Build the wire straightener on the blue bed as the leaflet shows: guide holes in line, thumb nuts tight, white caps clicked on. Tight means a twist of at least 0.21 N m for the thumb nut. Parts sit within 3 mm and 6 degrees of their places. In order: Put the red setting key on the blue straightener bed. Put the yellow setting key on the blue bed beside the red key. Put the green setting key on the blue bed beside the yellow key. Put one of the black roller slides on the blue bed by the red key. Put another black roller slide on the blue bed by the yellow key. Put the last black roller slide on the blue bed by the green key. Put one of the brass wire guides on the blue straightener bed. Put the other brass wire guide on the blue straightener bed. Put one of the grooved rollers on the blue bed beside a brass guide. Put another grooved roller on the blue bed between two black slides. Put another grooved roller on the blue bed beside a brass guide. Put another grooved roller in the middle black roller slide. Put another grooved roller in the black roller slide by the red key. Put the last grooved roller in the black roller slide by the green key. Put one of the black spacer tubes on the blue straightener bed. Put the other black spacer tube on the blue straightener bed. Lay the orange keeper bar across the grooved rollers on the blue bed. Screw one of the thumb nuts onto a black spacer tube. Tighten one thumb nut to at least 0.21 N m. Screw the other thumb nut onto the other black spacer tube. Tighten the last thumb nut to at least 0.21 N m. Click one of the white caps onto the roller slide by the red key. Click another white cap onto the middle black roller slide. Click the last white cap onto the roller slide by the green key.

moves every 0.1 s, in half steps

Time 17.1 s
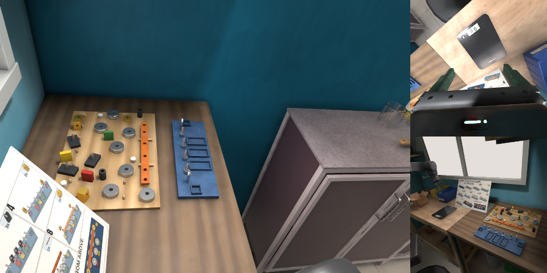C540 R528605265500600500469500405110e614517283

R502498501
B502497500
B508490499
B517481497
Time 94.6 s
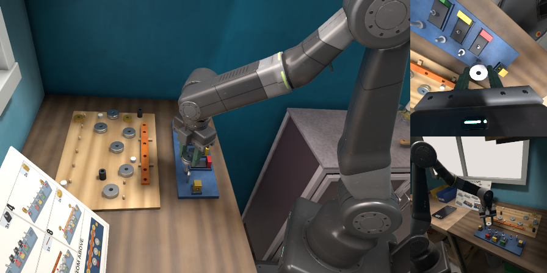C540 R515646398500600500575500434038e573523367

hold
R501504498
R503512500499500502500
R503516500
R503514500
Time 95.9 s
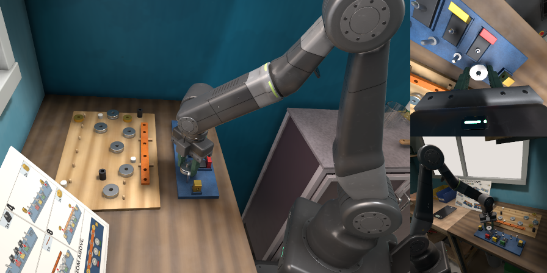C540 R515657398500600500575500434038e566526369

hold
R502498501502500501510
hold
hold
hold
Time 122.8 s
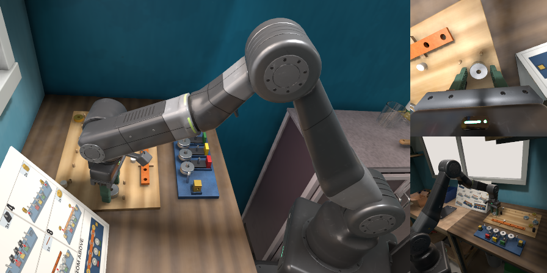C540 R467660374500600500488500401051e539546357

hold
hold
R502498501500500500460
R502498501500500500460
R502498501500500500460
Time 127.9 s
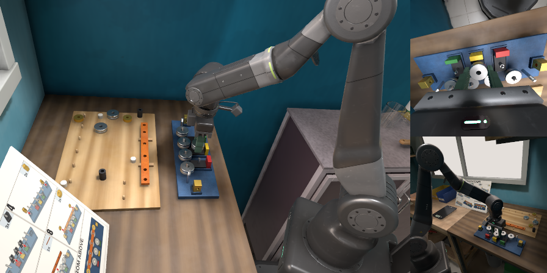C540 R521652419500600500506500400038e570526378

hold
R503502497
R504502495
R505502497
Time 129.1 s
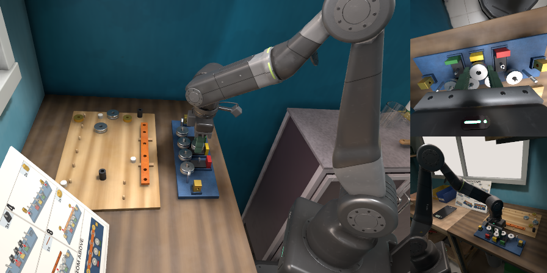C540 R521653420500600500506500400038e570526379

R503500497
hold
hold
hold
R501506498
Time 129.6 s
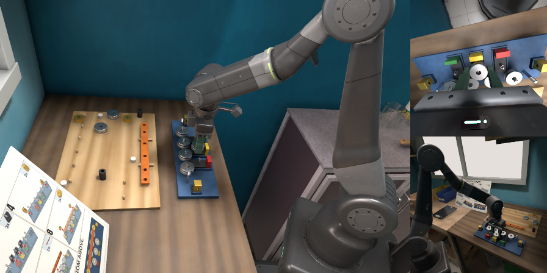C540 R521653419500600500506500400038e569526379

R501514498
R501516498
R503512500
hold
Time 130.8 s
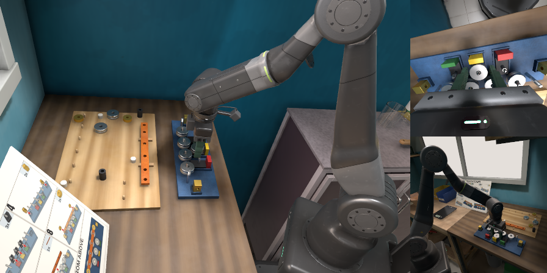C540 R521657419500600500506500400048e567528380

hold
R501496498
R501480498
R500460500500500500503
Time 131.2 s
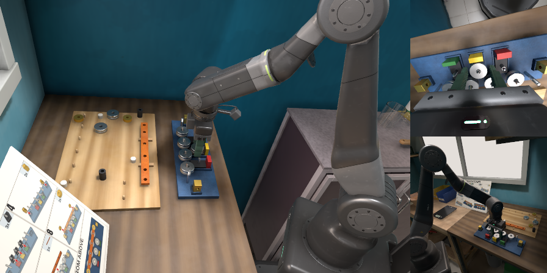C540 R521654419500600500506500400051e568527379

R485442503
R461436506
R429450510
R403470515
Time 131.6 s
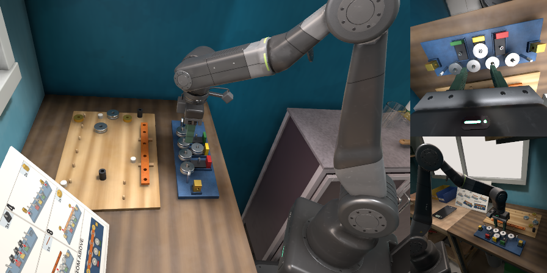C540 R510643421500600500506500400051e570526377

R391486521
R388492521
R390496519
R391498518
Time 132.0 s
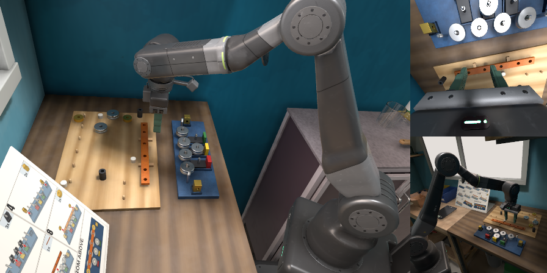C540 R486641426501600500506500400051e555535381

R391502518
R390506519
R390512519
R392514519
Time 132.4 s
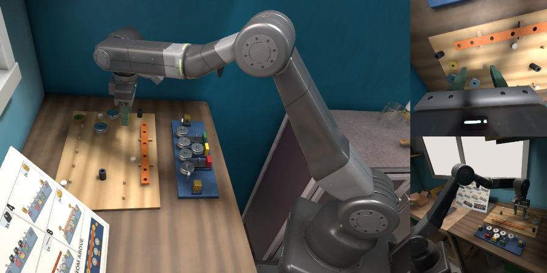C540 R462643430501600500506500400051e539551385

R398520519
R408524516
R433528511
R461526506
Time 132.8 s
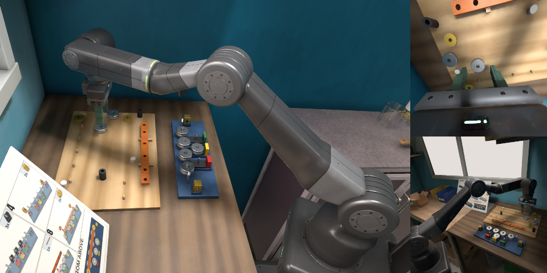C540 R445649434501600500506500400051e525572388

R485514503
hold
hold
hold
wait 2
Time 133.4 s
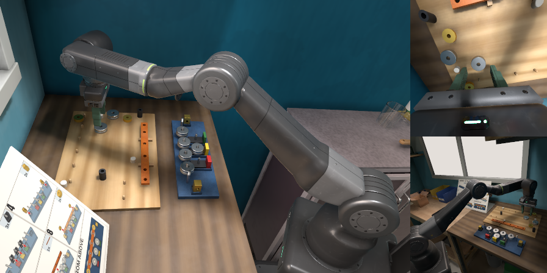C540 R444650434500600500506500400051e524576389

R503510500
R503524500
R503538500
R503542500
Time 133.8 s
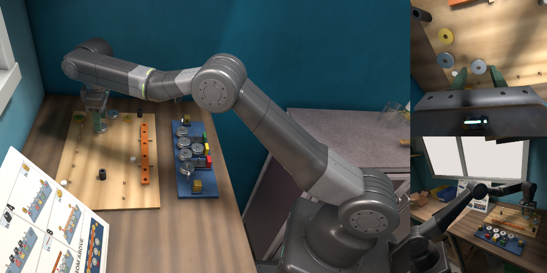C540 R444655434500600500506500400051e523577389

R503536500
R501524498
R501512498
hold
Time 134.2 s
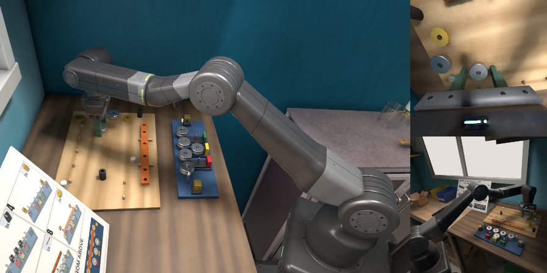C540 R444661434500600500506500400051e522580389

R503498500
R503498500500500500460
R503498500500500500460
R501498498500500500460
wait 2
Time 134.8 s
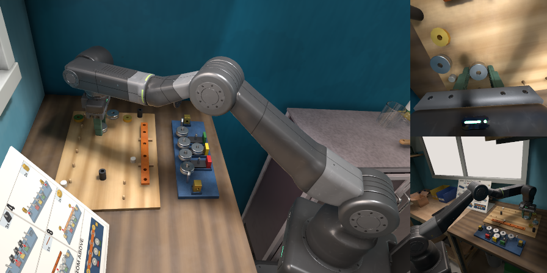C540 R444661434500600500506500400039e522580389

R503498500500500500490
R503494500499500502490
R503480500499500502490
R504460498
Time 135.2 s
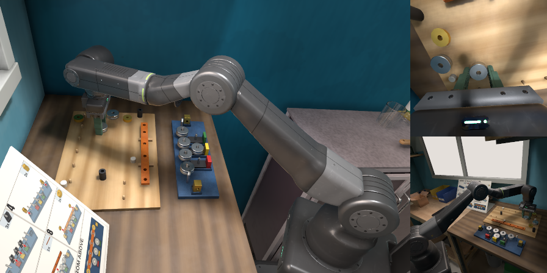C540 R444660434500600499506499400039e523579390

R522440492
R544430485
R569436477
R585454470
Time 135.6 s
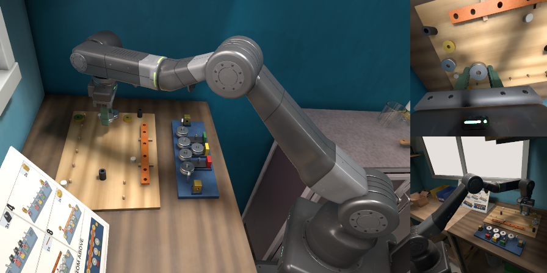C540 R452647431499600500506500400039e530563387

R596468466501500498500
R599476466
R601484464
R599488466
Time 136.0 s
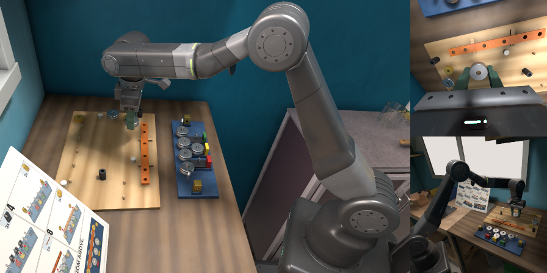C540 R473642424499600500506500400039e545544381

R599492466
R601494464
R601498464
R601500464
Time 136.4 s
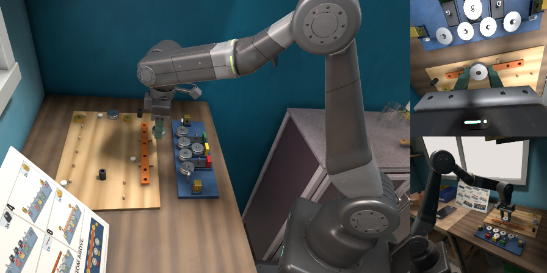C540 R494642416500600500506500400039e560531376

R599504466
R599506466
R594510469
R584514471
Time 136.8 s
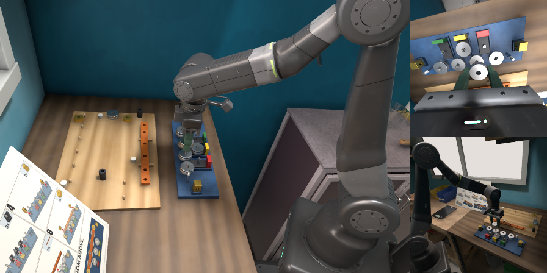C540 R514643409499600500506500400039e573523372

R559518479
R537518487
R518510494
hold
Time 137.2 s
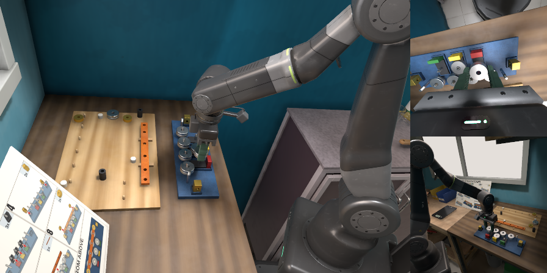C540 R523647406500600500506500400039e576522370

hold
hold
R500506500
R498512499
R501514498
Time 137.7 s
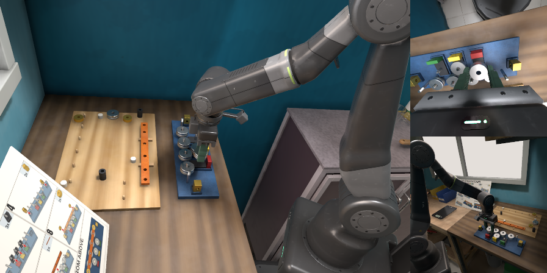C540 R523649406500600500506500400039e575522371

R501512498
R501510498
R500510500
R503510500
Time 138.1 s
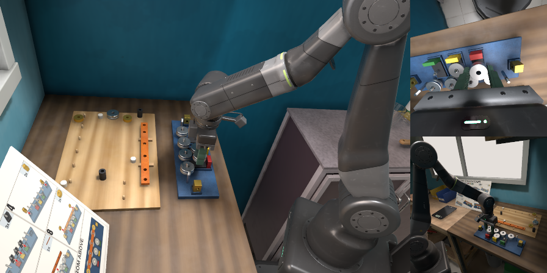C540 R523651406500600500506500400039e573523371

R503510500
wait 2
R501498498
hold
R501500498
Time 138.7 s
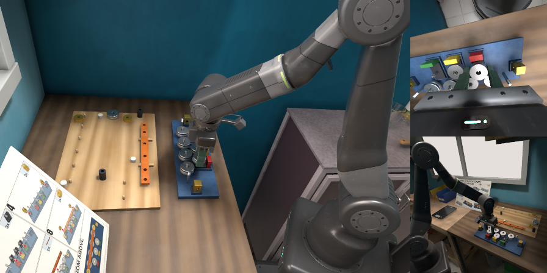C540 R523653406500600500506500400039e572524372

R502506501
R503512500
R503516500
R501514498
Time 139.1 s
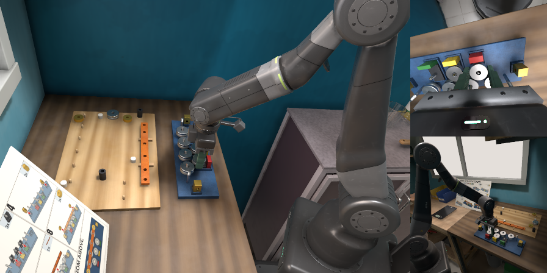C540 R523655406500600500506500400039e570525372

hold
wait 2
R503500500500500500510
R503500500500500500505
hold
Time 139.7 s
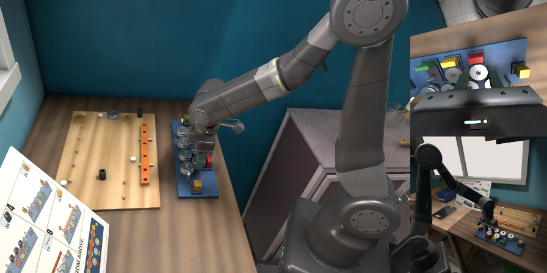C540 R523657406500600500506500400041e569525373

hold
hold
hold
R501488498
R501470498
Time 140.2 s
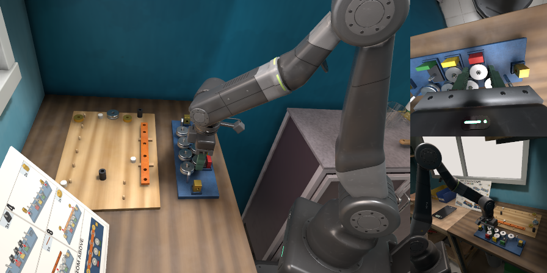C540 R523655406500600500506500400044e570525373

R499452502
R493438505
R470440520499500502507
R438456539
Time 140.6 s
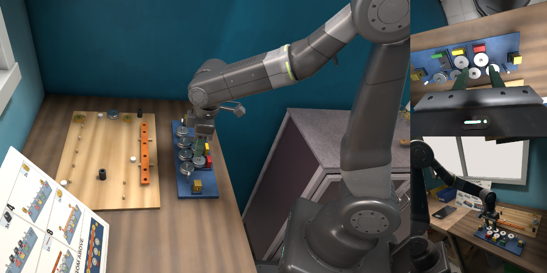C540 R518643409499600500506500400044e576522371

R412476554
R403486559
R404492561
R406496559
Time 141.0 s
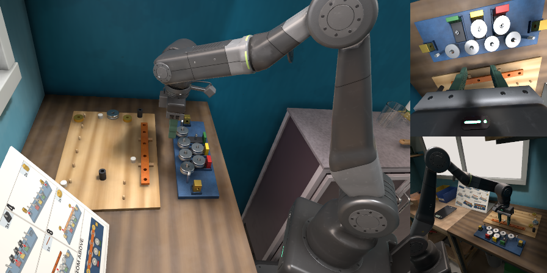C540 R500641420500600499506499400051e564529378

R406500559
R406502559
R406504559
R404508558
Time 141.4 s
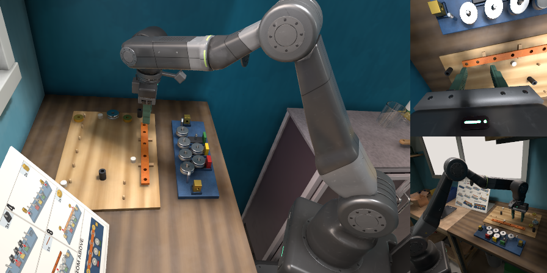C540 R480641433500600499506499400051e549542386

R406510559
R406514559502500501500
R409518559
R412522554
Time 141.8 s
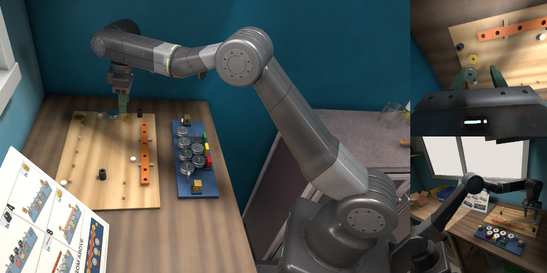C540 R460644446500600500506500400051e534563395

R430526543
R454528527
R478520513
hold
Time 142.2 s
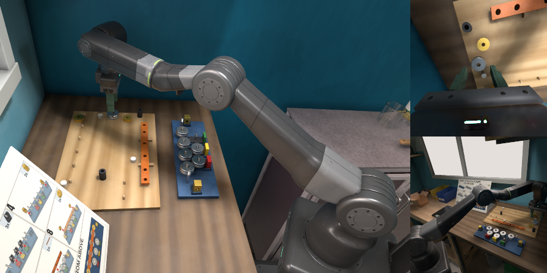C540 R449650453500600500506500400051e525584400

hold
R501498498
hold
hold
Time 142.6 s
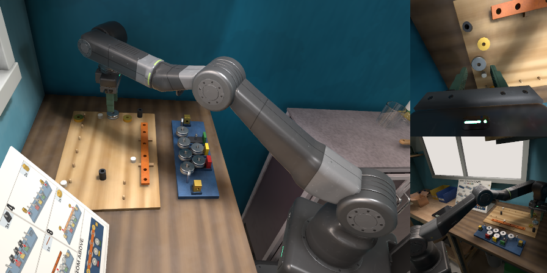C540 R449650453500600500506500400051e525584400

R500512497
R500524497
R500538497
R501540498
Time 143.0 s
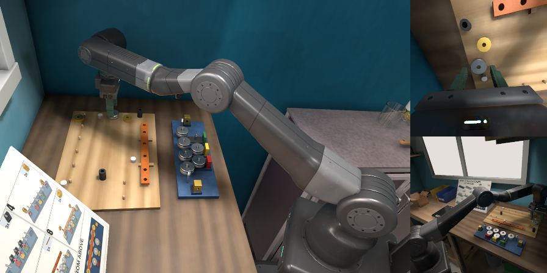C540 R448655453500600500506500400051e524586400

R504536498
R503524500
R501512498
hold
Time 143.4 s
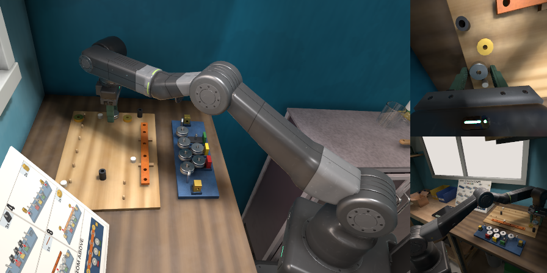C540 R448661453500600500506500400051e524587400

hold
R503498500500500500460
R503498500500500500460
R501498498500500500460
R503498497500500500461
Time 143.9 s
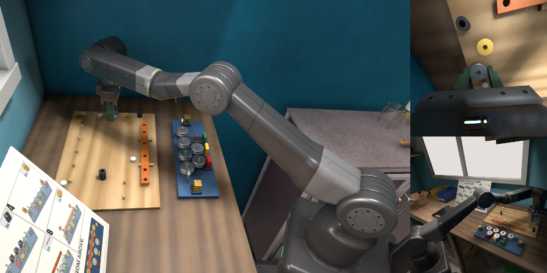C540 R448661453500600500506500400039e523587400

R503494497
R501478498
R504458498
R524438494
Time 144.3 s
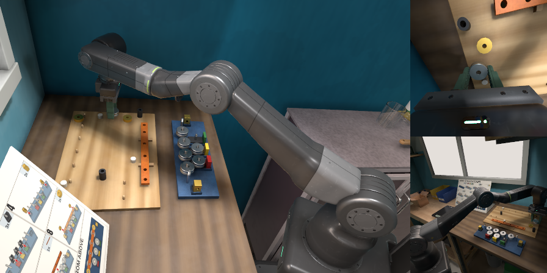C540 R449657453500600500506500400039e524586400

R547428487
R572434480
R590452474
R600468472
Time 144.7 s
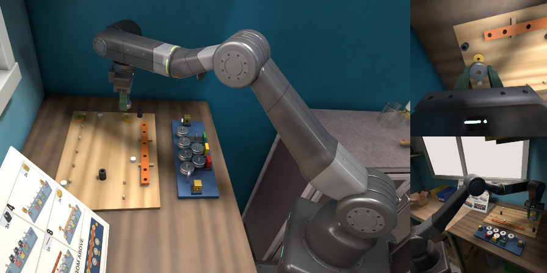C540 R462645449499600500506500400039e535562396

R603476471
R604484470
R604490470
R604494470
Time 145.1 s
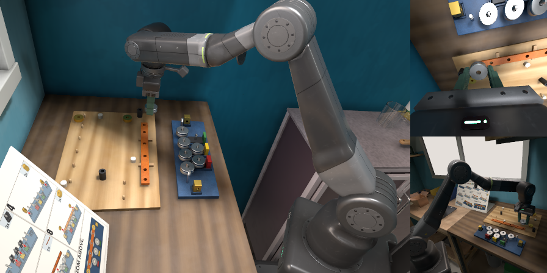C540 R484642443499600500506500400039e550543391

R604498470
R604502470
R603506471
R596510473
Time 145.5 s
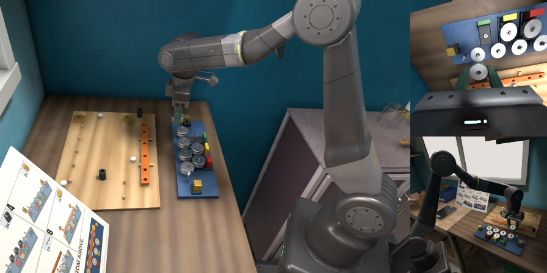C540 R505643437499600500506500400039e563532386

R586516476
R562518482
R539518488
R518510494
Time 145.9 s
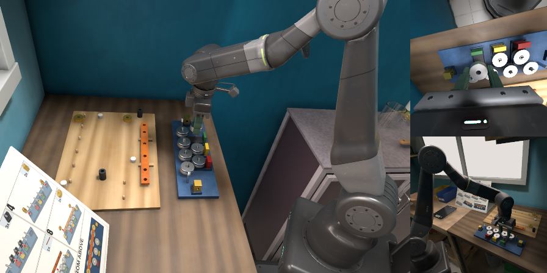C540 R519647433500600500506500400039e570528384

hold
R501498498
hold
hold
R501506498
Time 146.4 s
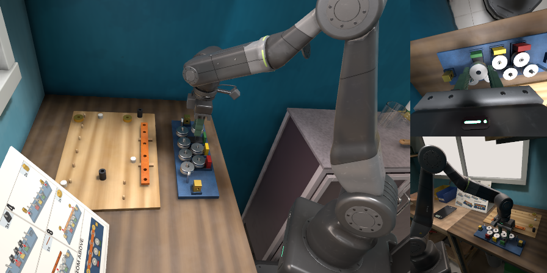C540 R520647433500600500506500400039e570528384

R500514497
R500518497
R501514498
R501514498
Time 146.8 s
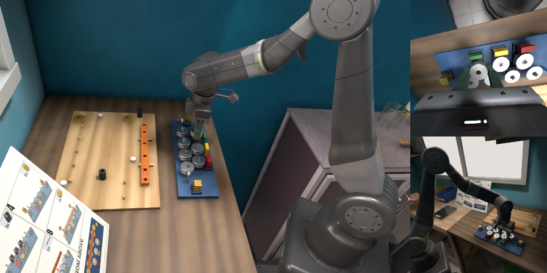C540 R519651433500600500506500400039e568529385

R501512498
R501508498
hold
hold
hold
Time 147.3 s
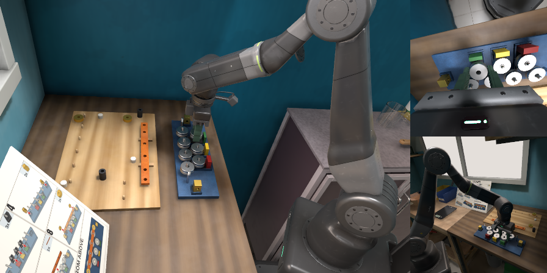C540 R519653433500600500506500400039e567530386

R501506498
R501514498
R501516498
R501512498
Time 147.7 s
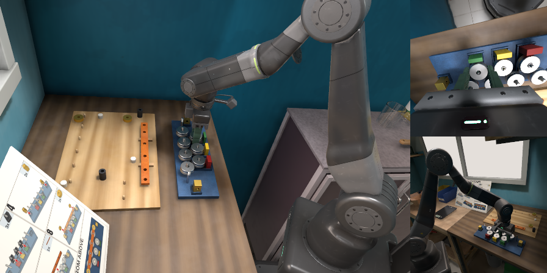C540 R519656433500600500506500400039e565531387

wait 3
R503500500500500500510
R503500500500500500505
hold
hold
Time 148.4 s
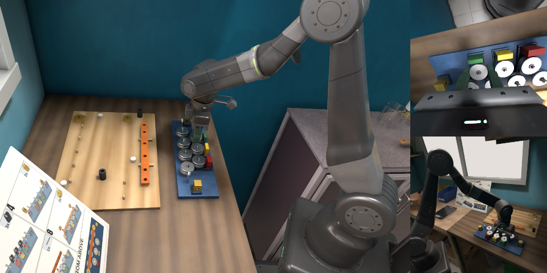C540 R519657433500600500506500400045e565531387

hold
R501498498
R501488498
R501470498
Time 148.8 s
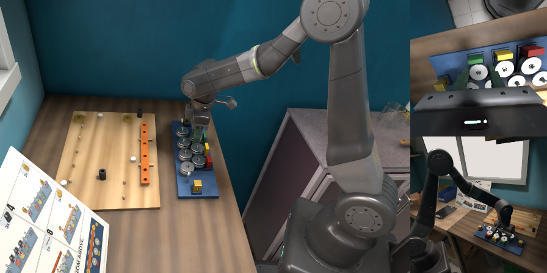C540 R520656433500600500506500400044e565531387

R494450492502498501485
R480436480500496500500
R457442464500494500500
R433458446500492500500
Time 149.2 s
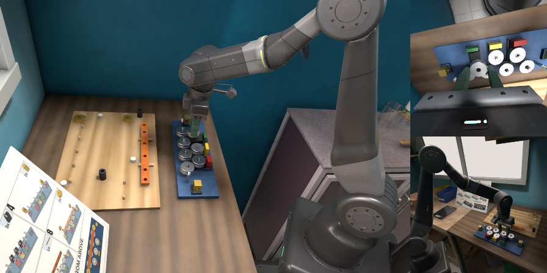C540 R515645429500600500509500400039e569527382

R418474433500490500500
R413484429500490500500
R413492429500490500500
R413496429500490500500
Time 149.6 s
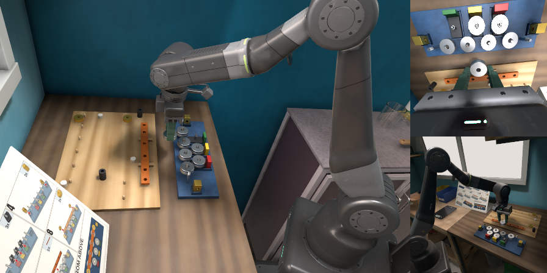C540 R496641415500600500516500401039e562530375

R414500428499488502500
R413504429499488502500
R413508429499490502500
R413512429499490502500
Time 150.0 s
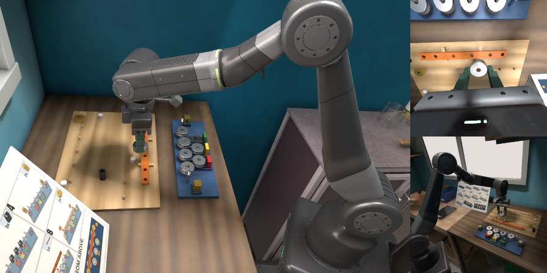C540 R477642400500600500524500403039e551536369

R418516433499490502500
R424522438502490501500
R439526451502492501500
R460526467499494502500
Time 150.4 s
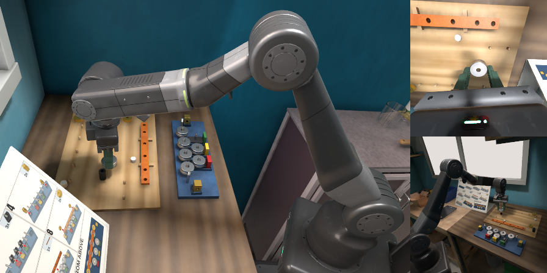C540 R461647387500600501531501405039e540545363

R482520485
R495508496
hold
hold
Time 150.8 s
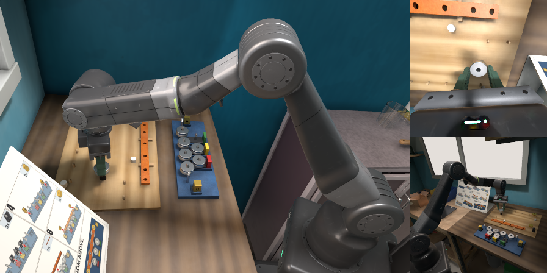C540 R458650385500600500532500405039e537548363

hold
hold
hold
R503496503
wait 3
